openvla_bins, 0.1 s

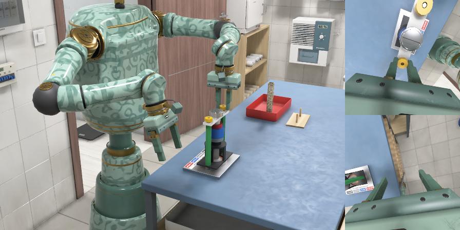R -8 107 1280, 27 94 21, -51 33 -79, 85. L 184 -34 1540, 2 93 37, -90 -14 41, 25. Base. Camera 753, -2 -93 -37

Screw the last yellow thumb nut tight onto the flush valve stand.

128 128 128 128 128 128 198 128 128 128 128 170 144 0 128 128 128
